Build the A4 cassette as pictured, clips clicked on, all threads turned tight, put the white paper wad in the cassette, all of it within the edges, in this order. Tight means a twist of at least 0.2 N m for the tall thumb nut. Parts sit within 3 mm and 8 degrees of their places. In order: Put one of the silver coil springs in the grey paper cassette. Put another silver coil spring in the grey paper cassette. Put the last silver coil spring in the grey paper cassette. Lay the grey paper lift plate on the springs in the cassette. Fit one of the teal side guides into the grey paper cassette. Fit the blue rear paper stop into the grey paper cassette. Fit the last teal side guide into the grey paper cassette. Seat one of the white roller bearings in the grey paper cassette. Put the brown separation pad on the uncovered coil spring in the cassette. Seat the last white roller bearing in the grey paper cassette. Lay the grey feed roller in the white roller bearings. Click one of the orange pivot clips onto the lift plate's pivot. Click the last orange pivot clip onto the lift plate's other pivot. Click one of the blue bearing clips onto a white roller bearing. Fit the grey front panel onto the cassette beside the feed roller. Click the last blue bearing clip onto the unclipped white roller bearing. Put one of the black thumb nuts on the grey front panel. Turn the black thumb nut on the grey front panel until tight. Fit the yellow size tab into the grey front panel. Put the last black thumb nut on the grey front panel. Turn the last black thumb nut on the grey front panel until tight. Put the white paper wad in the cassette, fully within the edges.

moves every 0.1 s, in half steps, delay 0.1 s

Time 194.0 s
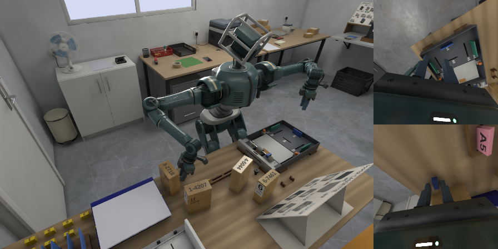C538 R487721422472596492525500403024e449643473 L669675516500600500481500402035e694637585

R502500499500500500476
hold
R499500498
hold
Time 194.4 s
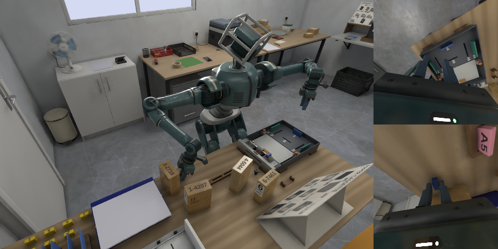C538 R487721421472596492525500403015e449643473 L669675516500600500481500402035e694637585

hold
hold
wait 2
R506482503502496499500
R514468508504488500500
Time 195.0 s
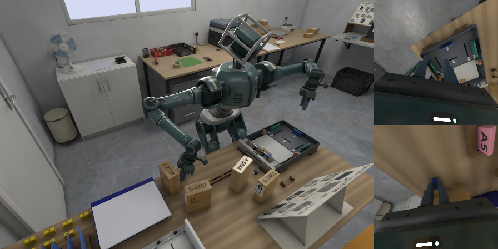C538 R487721421472596492525500403013e449643473 L669675516500600500481500402035e694637585

R534468515510468497500
R553476525518452495500
R566484532519440494500
R567488534519438494500
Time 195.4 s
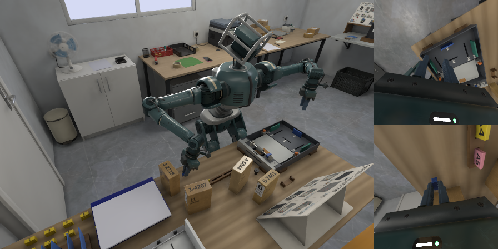C538 R494715425475597494544505411013e449643473 L669675516500600500481500402035e694637585

R568488535518436492500
R569488533517436490500
R569488533516436491500
R569488533515436489500
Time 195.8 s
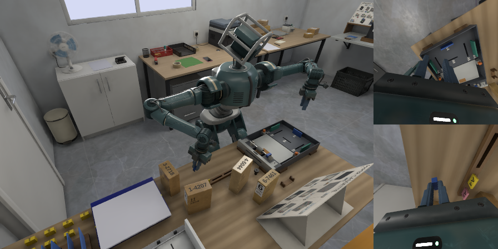C538 R508712432482598496580512441013e452643467 L669675516500600500481500402035e694637585

R570488532515436489500
R569488530513436490500
R569488530510436490500
R569488530509436488500
